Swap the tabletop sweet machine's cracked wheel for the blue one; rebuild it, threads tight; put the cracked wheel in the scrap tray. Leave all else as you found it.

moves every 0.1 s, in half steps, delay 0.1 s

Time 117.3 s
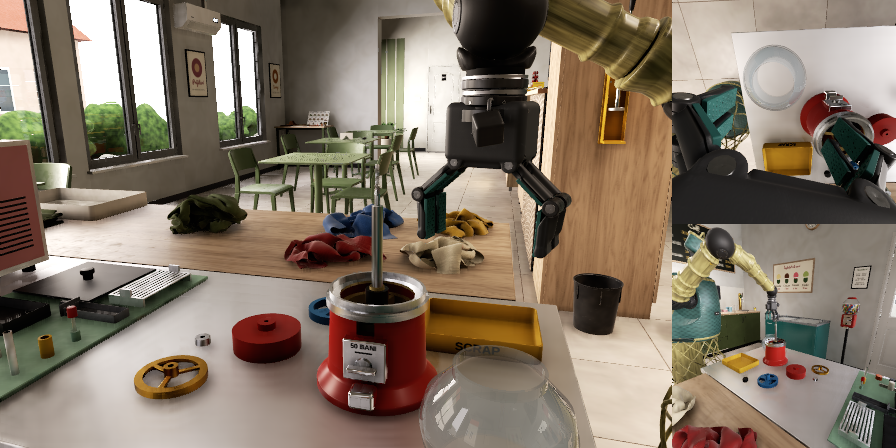C514 R537534379499600500422500562112e551437491

R466434554500536500500e528470553
R463444560500536500500e530474555
R459448564500536500500e528478553
R457454568503536500500e527484555
R456460569503536500500e525488553
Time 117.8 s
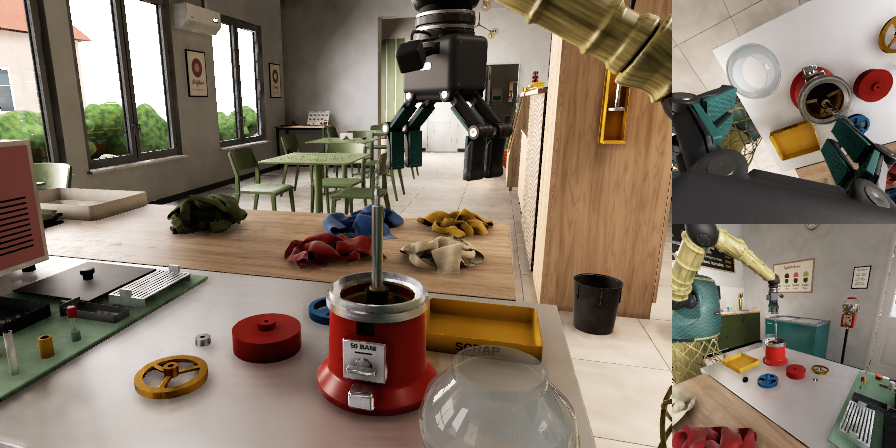C514 R527518395500600499447500585112e559430506

R454466574500534500500e525492553
R453472575500530500500e525496553
R457478571501522501500e521500546
R463486560503514500500e513506537
R475500537
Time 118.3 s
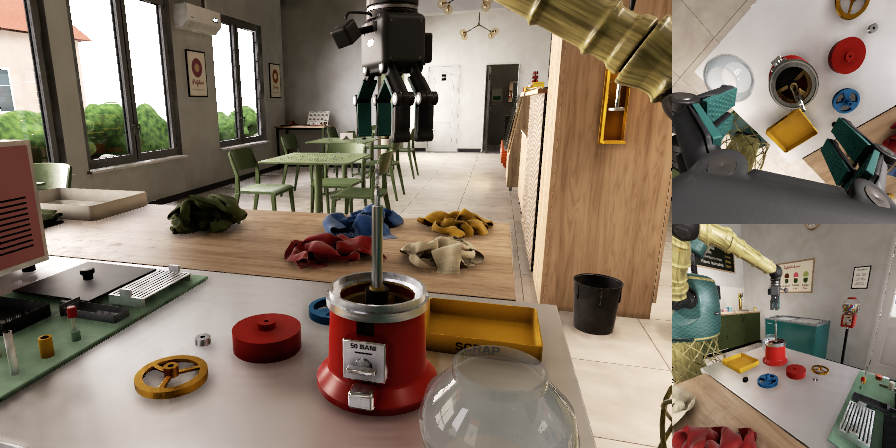C514 R515510415499600500472500596112e565428521

R485510519
R496514507
R500510500
R501506499
hold
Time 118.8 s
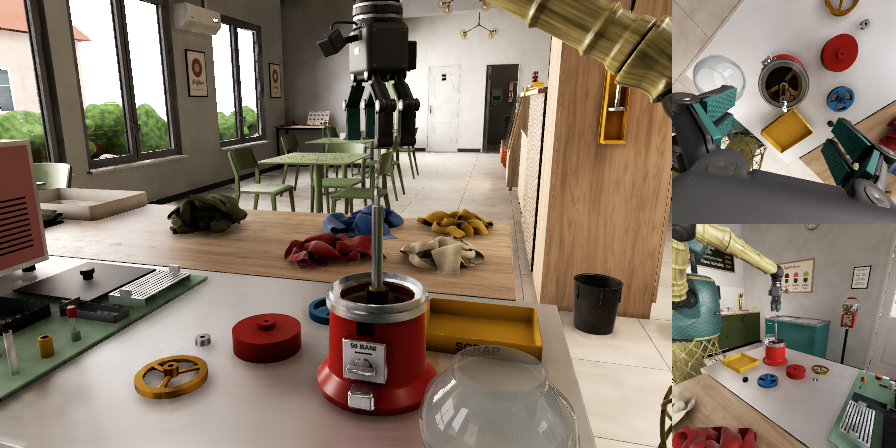C514 R512512419500600501473499596112e566430524

hold
hold
R501512499500500500460
R500526500500500500460
R499550499500500500460e489520500
R500568500500502500460e483528500
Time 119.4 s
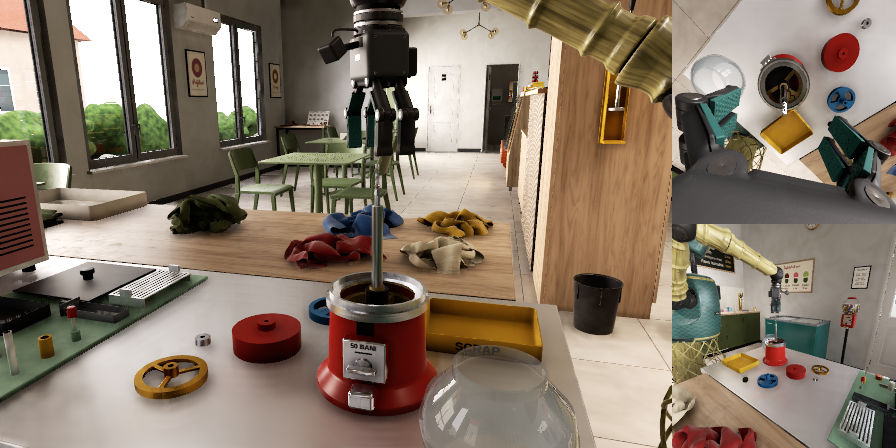C514 R512515419500600501473499596096e565430524

R500572500500500500472e482528498
R500566500e483524497
R501552499499500501500e486520497
R501536499
R500522500
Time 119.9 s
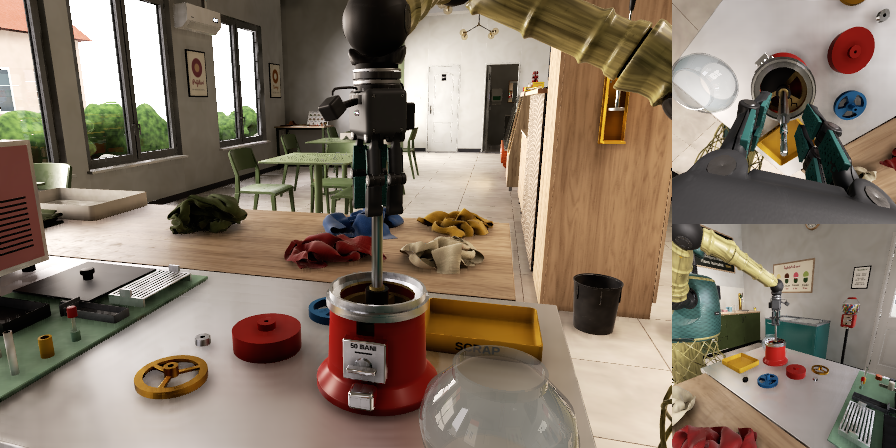C514 R512532419500600501473499596043e560437523

R500512500
hold
R501500499
hold
R500500500
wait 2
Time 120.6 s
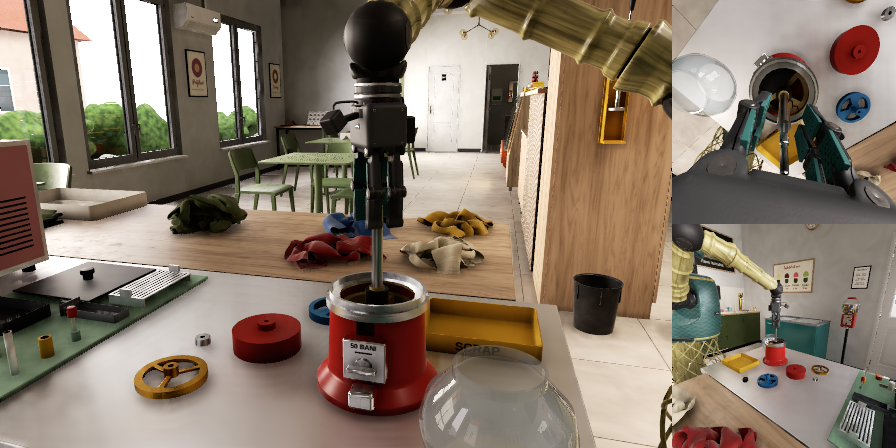C514 R512536419499600500473500596043e560438522

hold
R501500499500500500460
R501500499500500500460
R500500500500500500460
R500498500
hold
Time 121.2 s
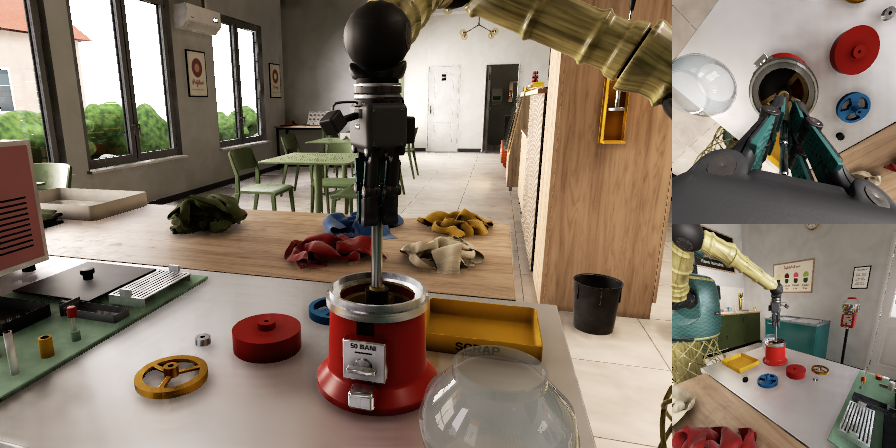C514 R512536419499600500473500596009e560438522

hold
R501492499
R501480499
R501458499e510488505
R500434500e515480505
